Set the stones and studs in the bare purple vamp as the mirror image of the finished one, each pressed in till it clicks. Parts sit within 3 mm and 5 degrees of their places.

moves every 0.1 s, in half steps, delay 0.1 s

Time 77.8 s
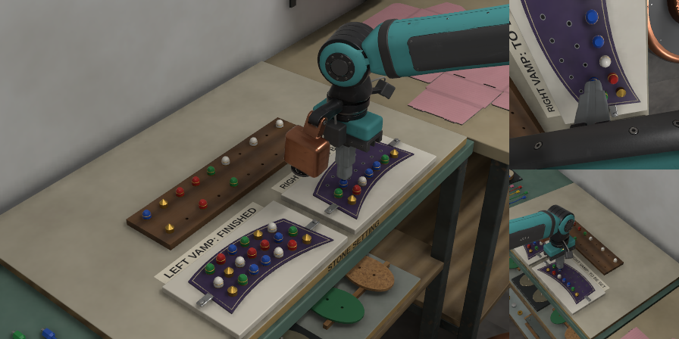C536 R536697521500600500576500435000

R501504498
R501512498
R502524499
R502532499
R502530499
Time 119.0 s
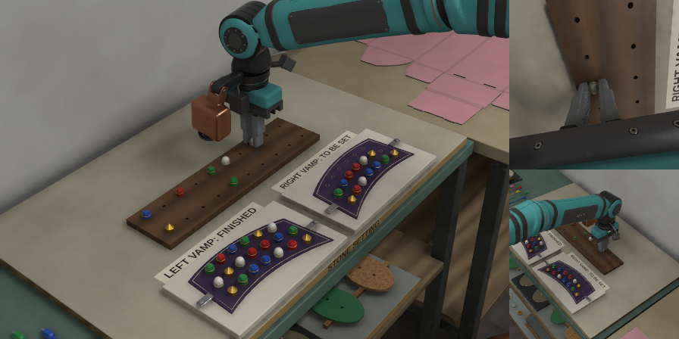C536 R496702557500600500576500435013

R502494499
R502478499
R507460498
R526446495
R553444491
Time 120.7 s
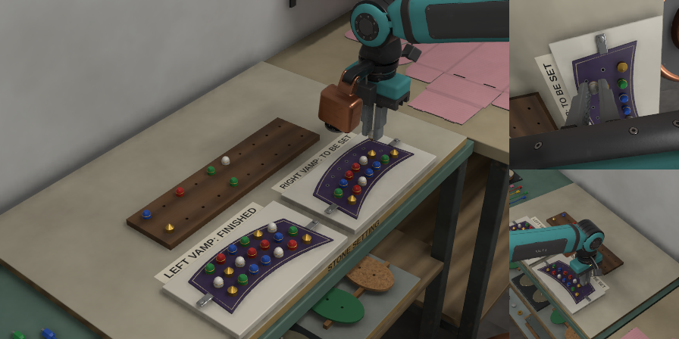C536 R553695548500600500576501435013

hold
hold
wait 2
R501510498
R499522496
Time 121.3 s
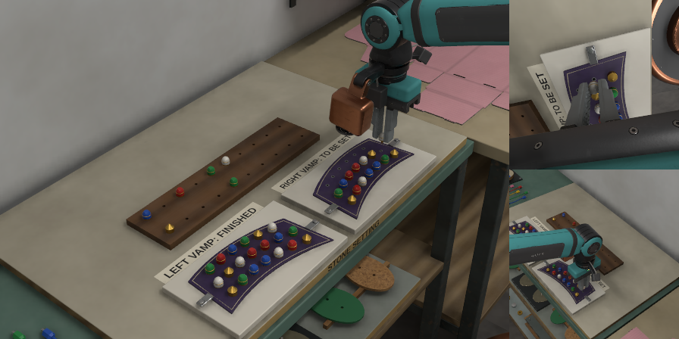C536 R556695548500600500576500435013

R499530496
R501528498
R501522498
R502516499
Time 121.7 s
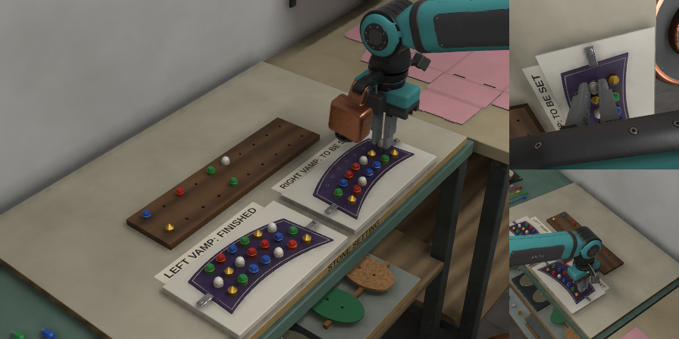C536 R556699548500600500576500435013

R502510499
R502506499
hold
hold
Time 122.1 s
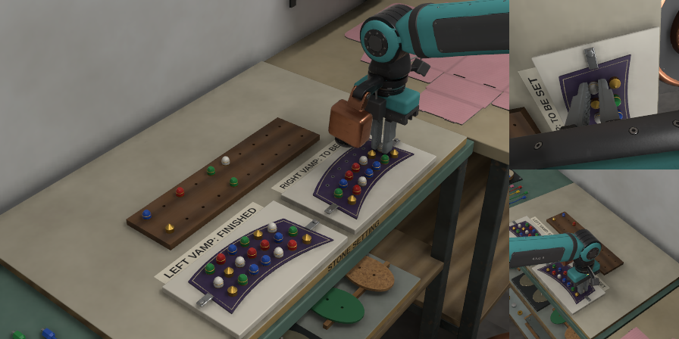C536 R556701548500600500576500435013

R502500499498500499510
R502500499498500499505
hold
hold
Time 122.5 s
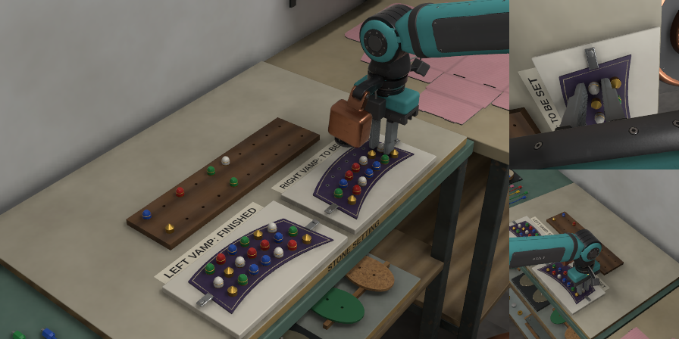C536 R556701548500600500576500435018

R501496498
R501482498
R501468498
R502464499
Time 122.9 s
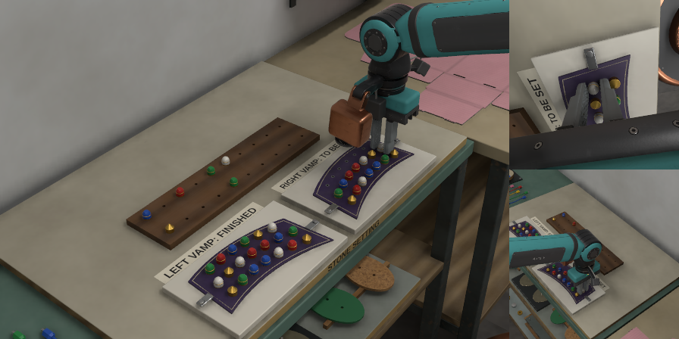C536 R556701548500600500576500435018

R502472499
hold
R500490500
hold
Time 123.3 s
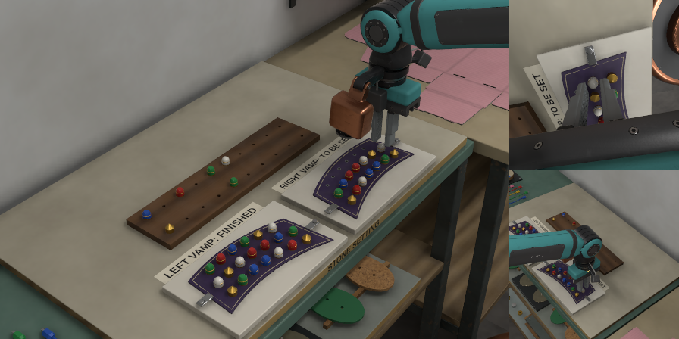C536 R556697547500600499576500435018

R500496500502500501482
hold
hold
R502498499500500500500
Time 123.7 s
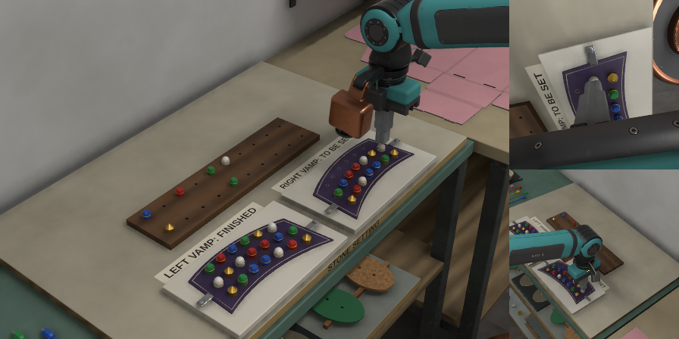C536 R556697548500600500576500435000

R502500499
R502508499
R501518498
R501528498
R501532498
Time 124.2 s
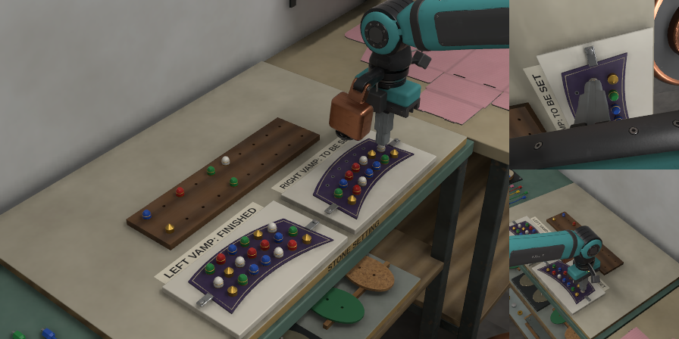C536 R556698548500600500576500435000

R501528498
hold
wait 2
R501504498
R499482498498500499526
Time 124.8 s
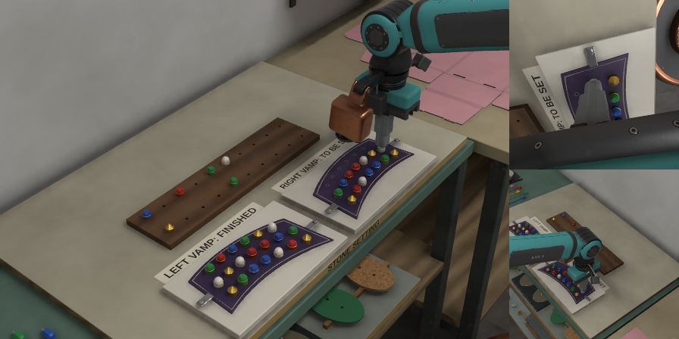C536 R556699548500600500576500435000

R478474496500502500500
R452468494500506500500
R412474492500510500500
R378484490500512500500
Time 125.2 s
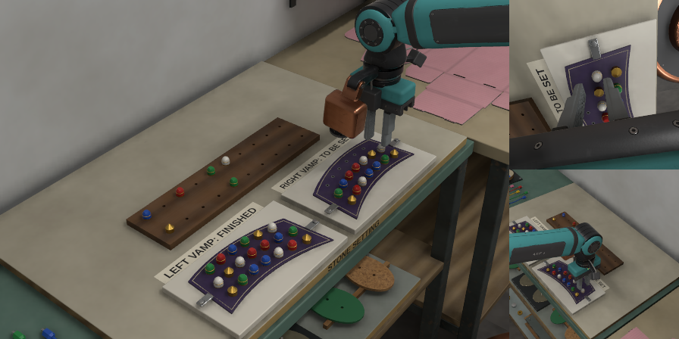C536 R553696547500600500575500434026

R355494490500514500500
R345496487500516500500
R341498486499516502500
R341498486499516502500
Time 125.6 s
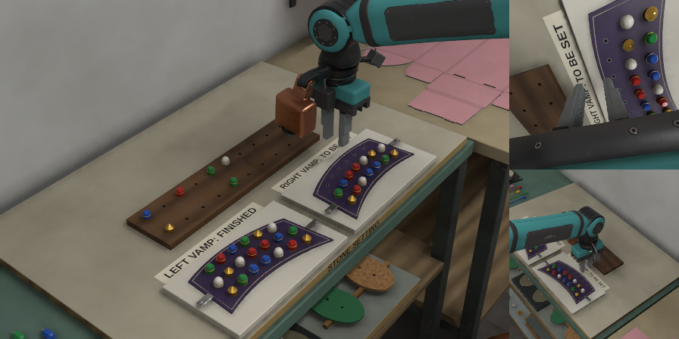C536 R532695546501600500570499429026

R339498487499516502500
R339498487499516502500
R339500487499518502500
R345504487499516502500
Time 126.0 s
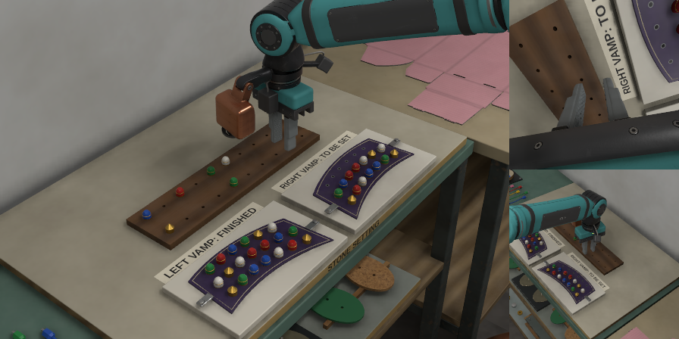C536 R504695544501600500563499422026

R366512489501514502500
R392518491501512502500
R431514494
hold
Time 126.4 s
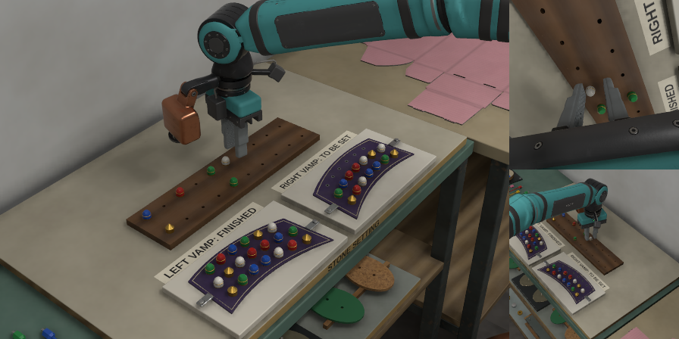C536 R487697542500600500558500418026

hold
R498498499500500500500
hold
hold
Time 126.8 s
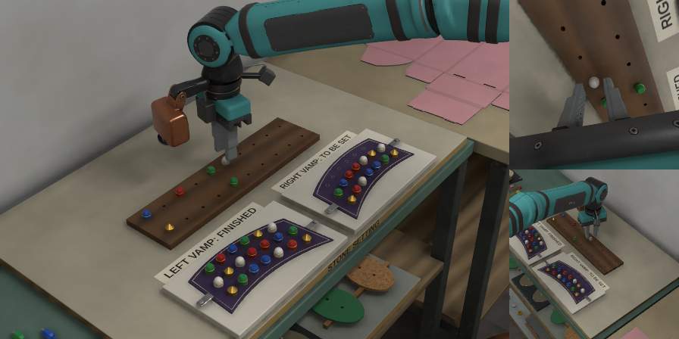C536 R484698542500600500557500418026

R502512499
R502526499
R502530499
R502522501
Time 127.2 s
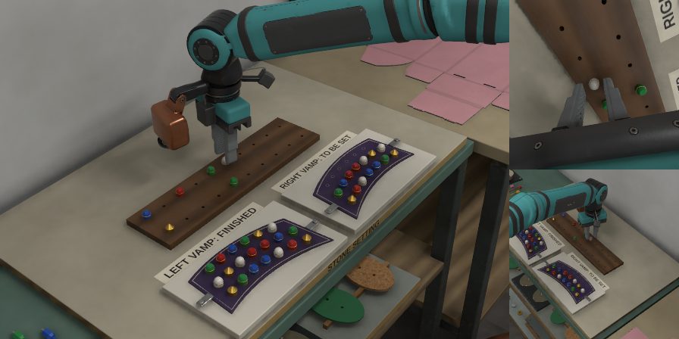C536 R484701542500600500557500418026

R502510501
hold
hold
R502498499500500500474
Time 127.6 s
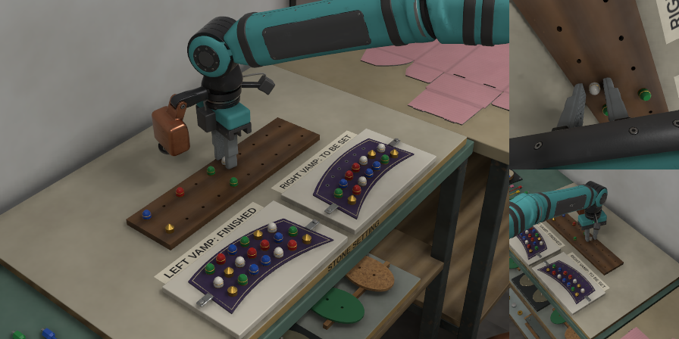C536 R484702542500600500557500418026

hold
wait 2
R502494499
R502478501
R505460497
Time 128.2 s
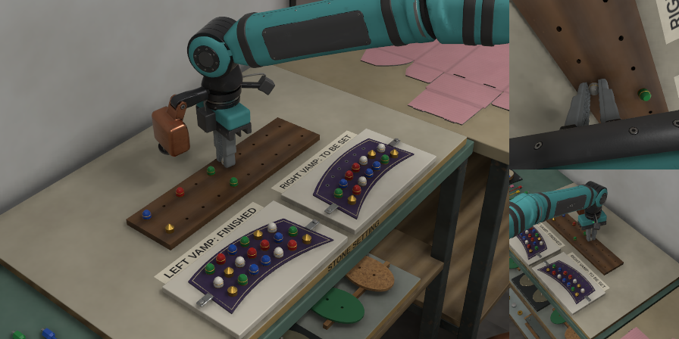C536 R484703542500600500557500418014

R524446490
R548444479
R587456461
R618472448
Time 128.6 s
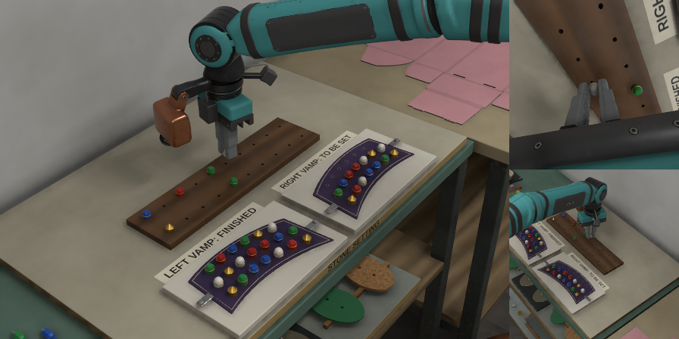C536 R486697541500600500557500418014

R637486439
R647494434
R650500432
R649502434
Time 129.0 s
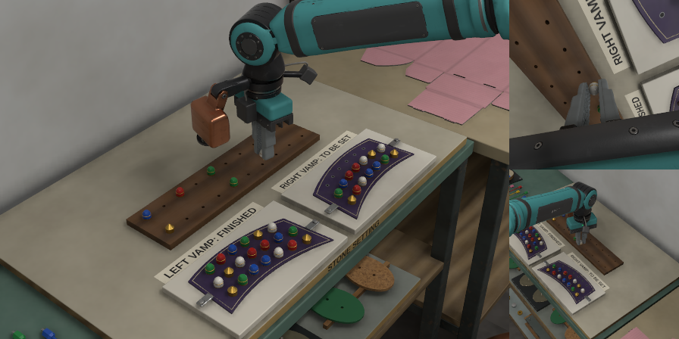C536 R507693532500600500557500418014

R630506443
R606510454
R567508470
hold
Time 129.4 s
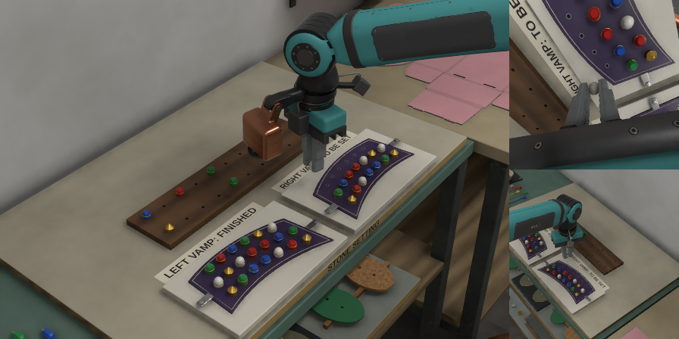C536 R525694524500600500557500418014

hold
R507498498
hold
R502498499
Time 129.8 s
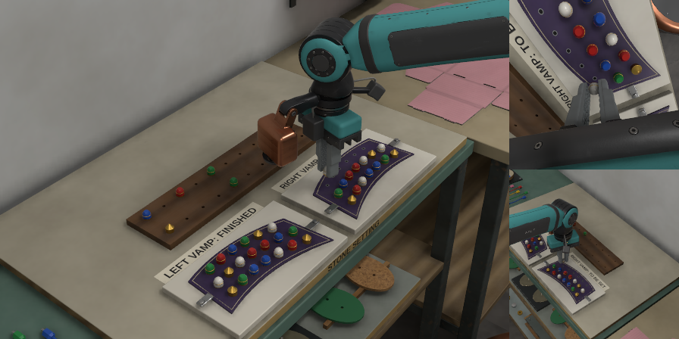C536 R529695522500600500557500418014

R502500499
R502510499
R502522499
R502528499
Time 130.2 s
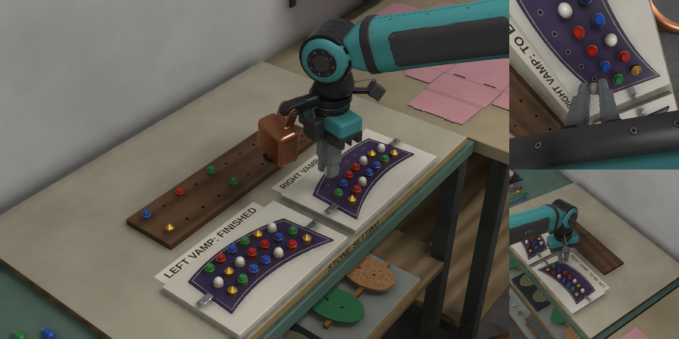C536 R529696522500600500557500418014

R502528499
R502522499
R502516499
R502510499
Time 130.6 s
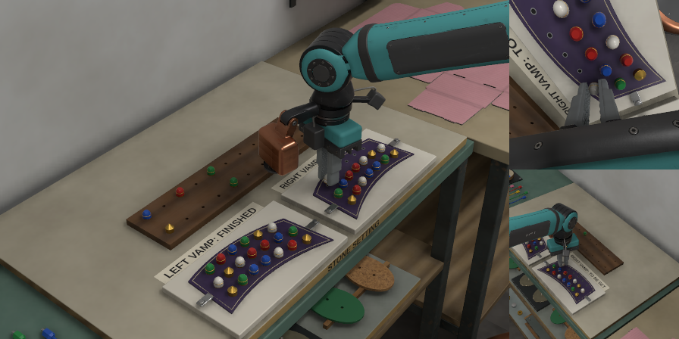C536 R529700522500600500557500418014

hold
hold
hold
R502500499500500500510
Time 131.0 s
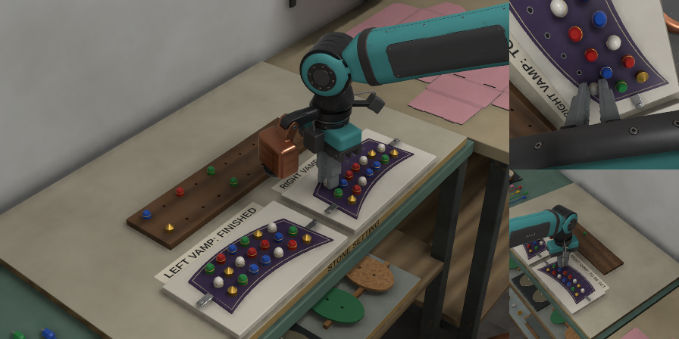C536 R529701522500600500557500418014

R502500499500500500505
R502496499
R502482499
R502468499
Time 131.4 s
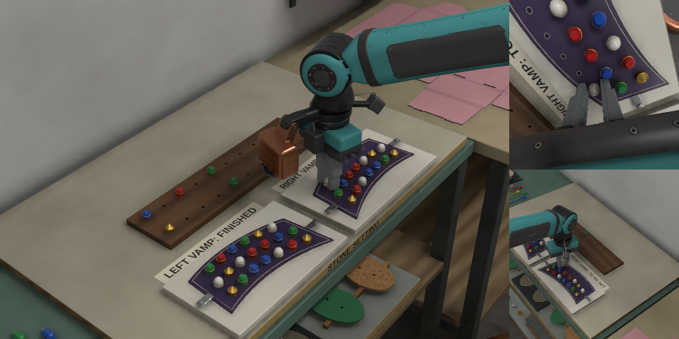C536 R529702522500600500557500418019

R502464501
R500470500
hold
hold
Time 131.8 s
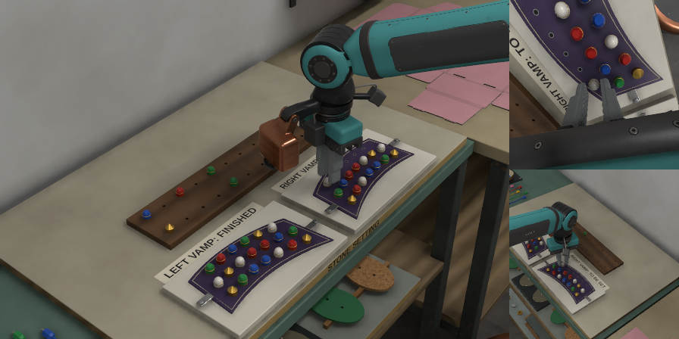C536 R529697522500600500557500418019

hold
R502498499500500500482
hold
hold
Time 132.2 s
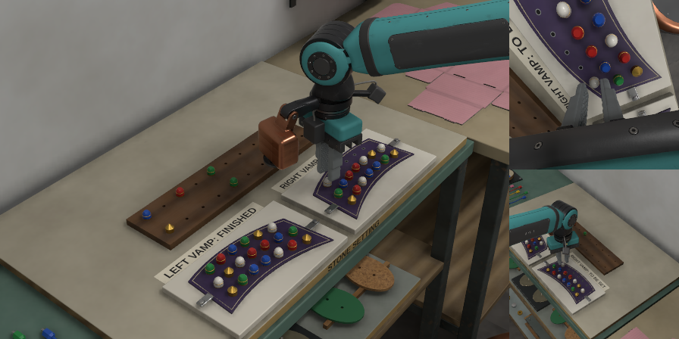C536 R529697522500600500557500418008

hold
hold
R502506499
R502516499
R502528499
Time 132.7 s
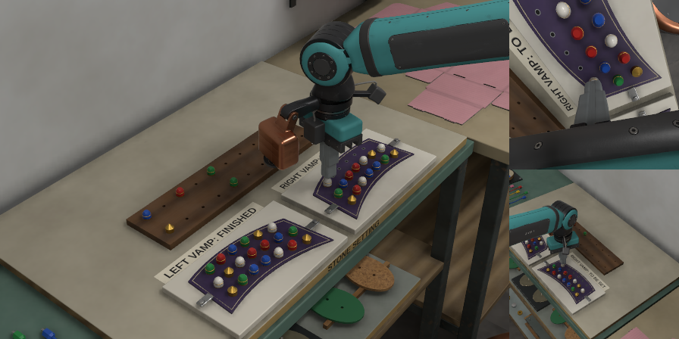C536 R529697522500600500557500418000

R502534501
R502528501
hold
hold
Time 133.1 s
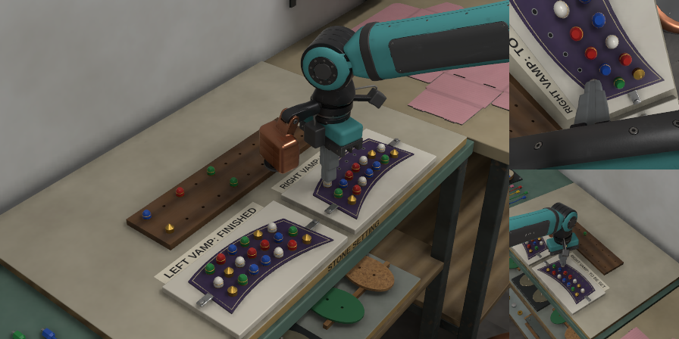C536 R529699522500600500557500418000

hold
R501504498
R499484498500500500526
R480474490
R454468480500500500500
R419472465
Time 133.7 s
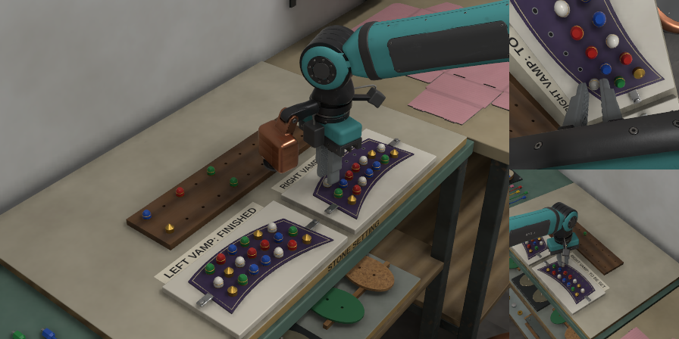C536 R528697522500600500557500418026

R387484453
R366494447
R355496442
R353498439
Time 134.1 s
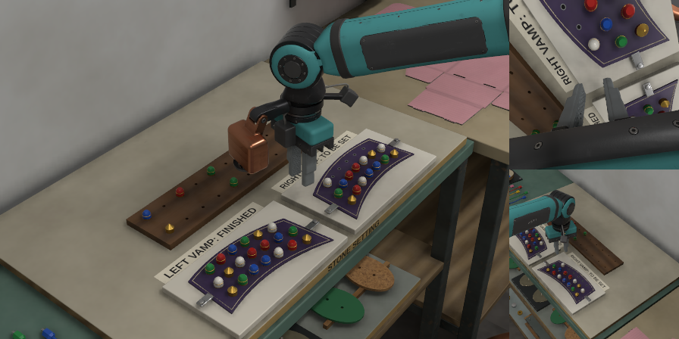C536 R514695516500600500557500418026

R351498439
R351498439
R351498439
R353500439
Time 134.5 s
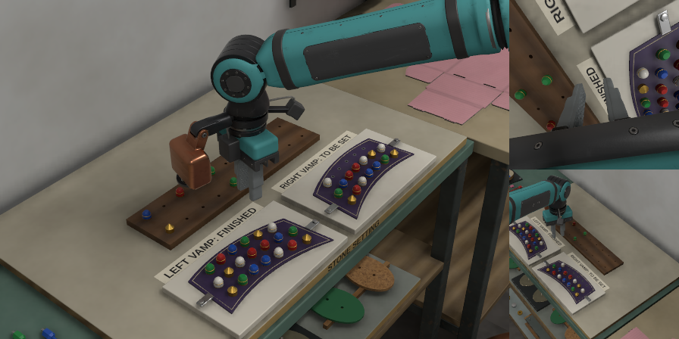C536 R489695506501600500557500418026

R357504442
R373512449
R399518459
R437516473
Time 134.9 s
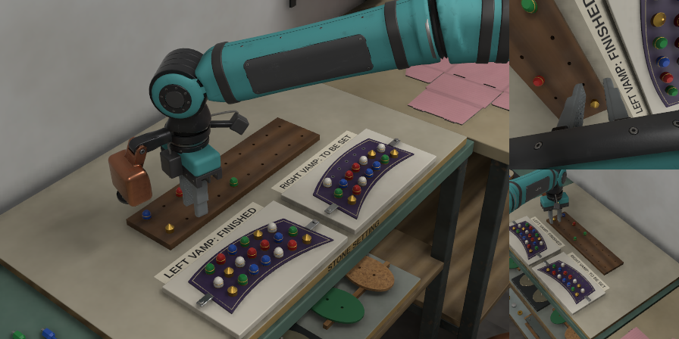C536 R468696497501600500557500418026

R467508484
hold
hold
hold
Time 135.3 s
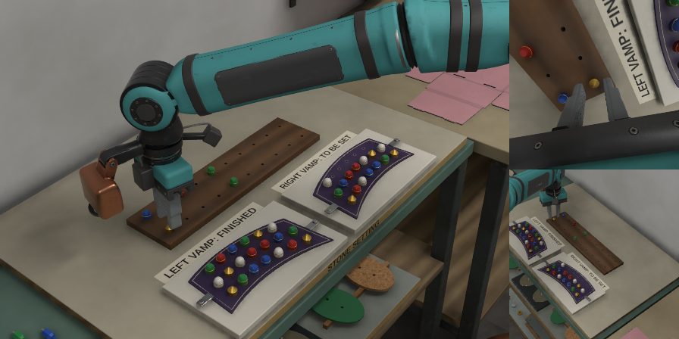C536 R462698495500600500557500418026

hold
R504512501
R504524501
R504528501
R502522501
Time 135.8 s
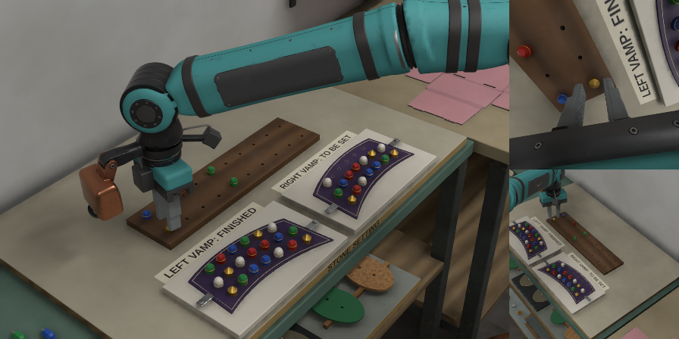C536 R462700495500600500557500418026

hold
hold
hold
R502498499500500500474
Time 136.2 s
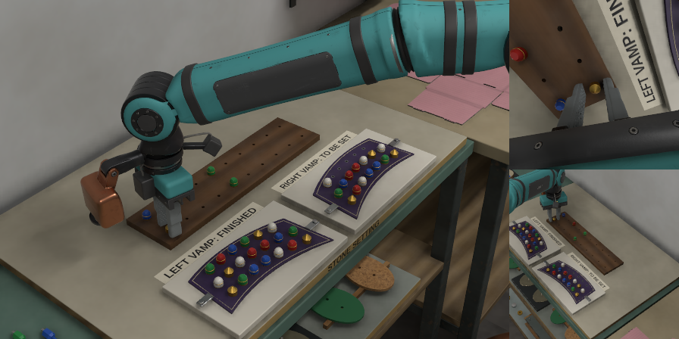C536 R462702495500600500557500418026

hold
hold
hold
R502494499
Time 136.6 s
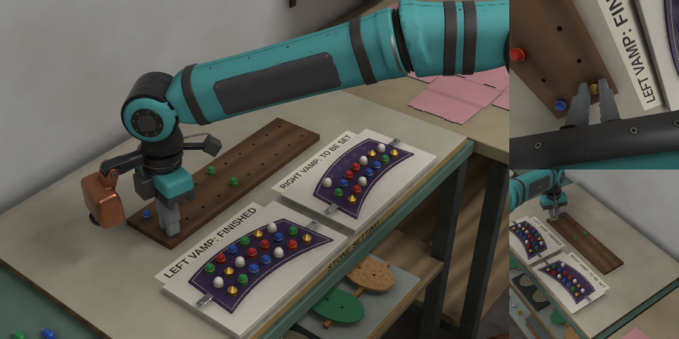C536 R462703495500600500557500418014

R502478499
R506458502
R522444509
R544442520
R578458534
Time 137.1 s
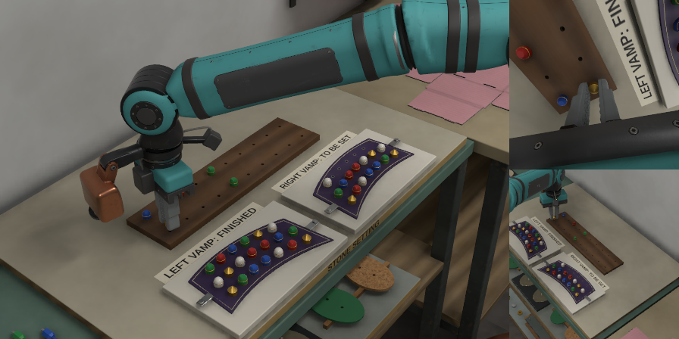C536 R462698495500600500557500418014

R605474546
R623488556
R632494561
R634498561
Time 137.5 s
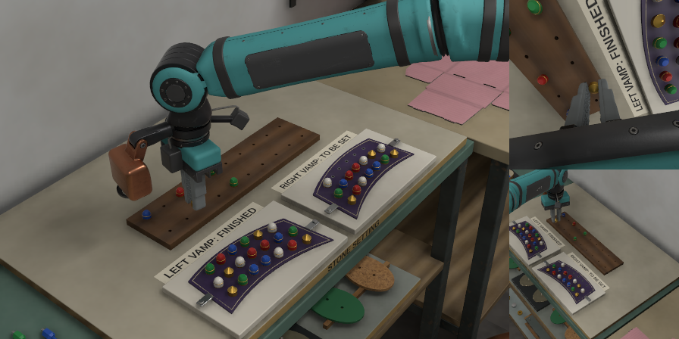C536 R477693503500600500557500418014

R636498562
R638498560
R638496560
R637496560
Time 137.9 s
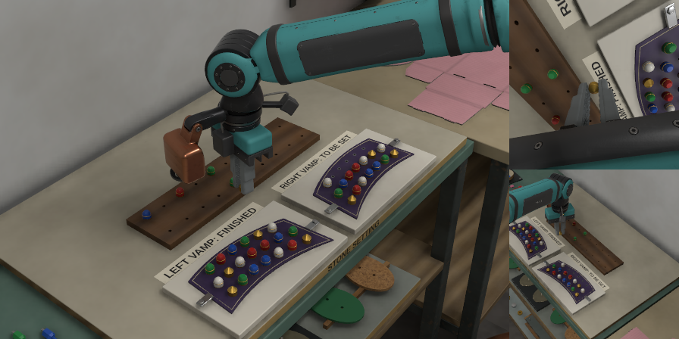C536 R495693511500600499557500418014

R636498562
R636500562
R635502559
R618506552
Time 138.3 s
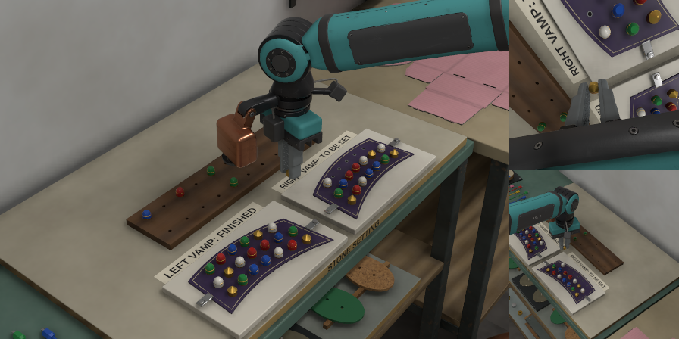C536 R515693521500600499557500418014

R594508541
R561508527
hold
hold
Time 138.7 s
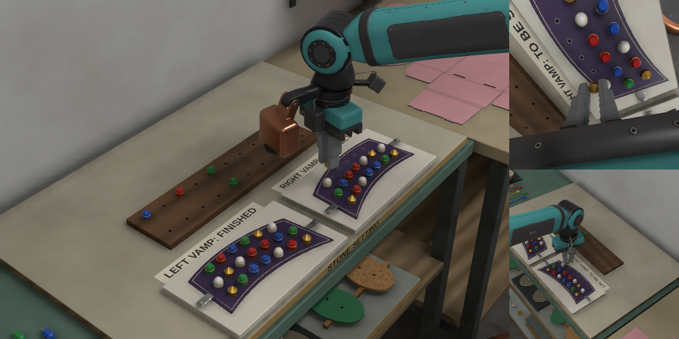C536 R531695528500600500557500418014

hold
hold
R502510499
R502522499
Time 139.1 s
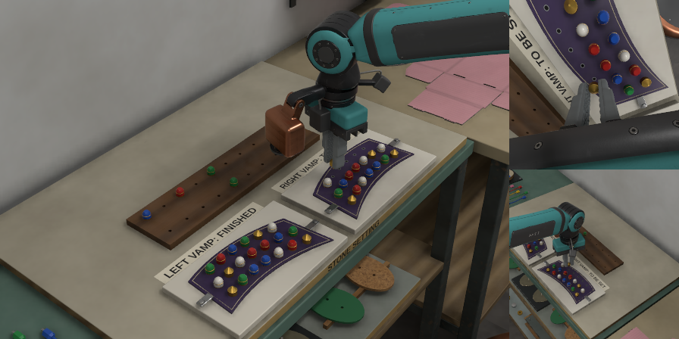C536 R532695529500600500557500418014

R502530499
R502528501
R502522499
R502516499
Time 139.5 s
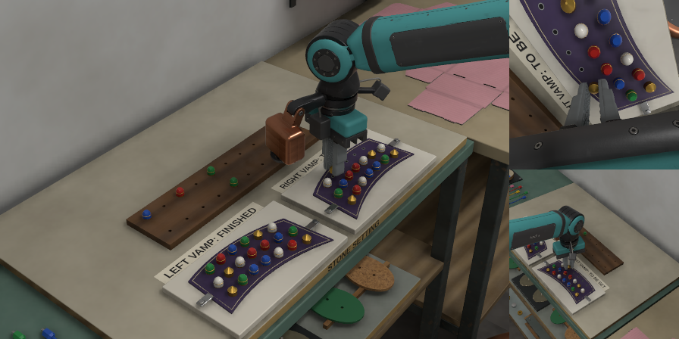C536 R532699529500600500557500418014

R501510498
hold
R502502499
hold
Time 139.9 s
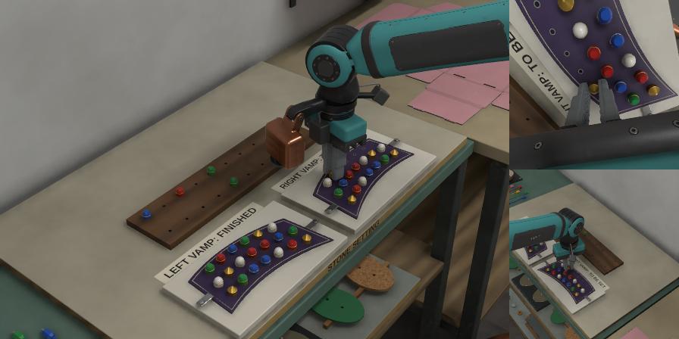C536 R532701528500600500557500418014

hold
R502500501500500500510
R502500501500500500505
hold
R502498499
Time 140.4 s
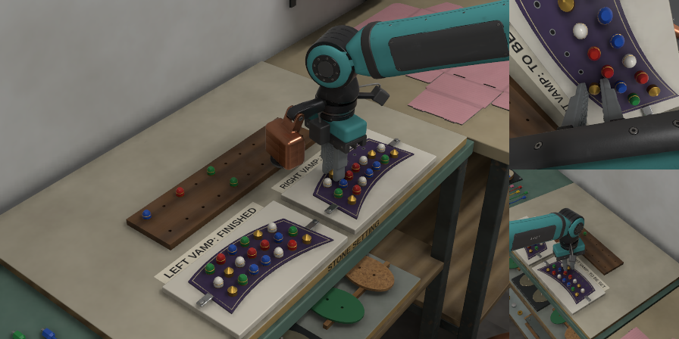C536 R532702529500600500557500418019

R502488499
R502474499
R501466498
R500466500
hold
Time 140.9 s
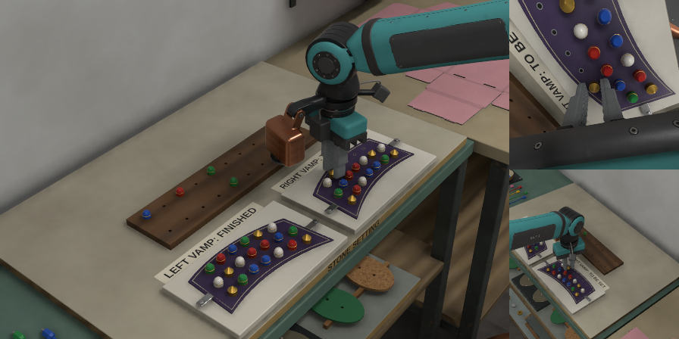C536 R532699529500600500557500418019

R502486499
R502494499
hold
R502498499500500500482
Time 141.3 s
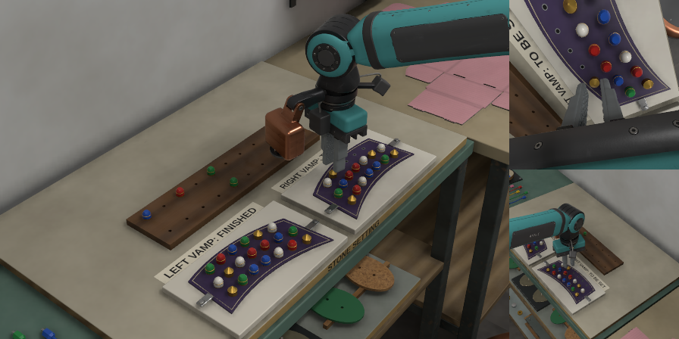C536 R532697529500600500557500418019

hold
hold
hold
R500502500
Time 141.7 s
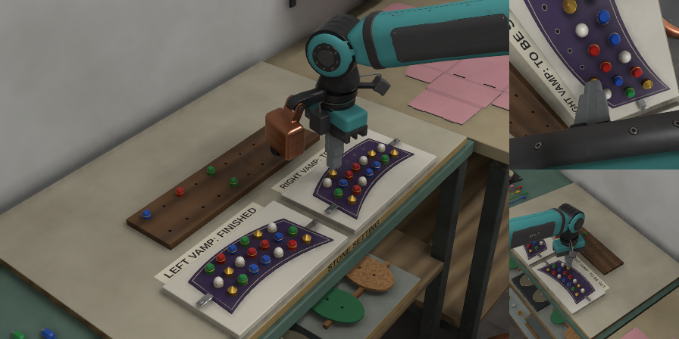C536 R532697529501600500557500418000

R500512500
R502522501
R502532499
R502530499
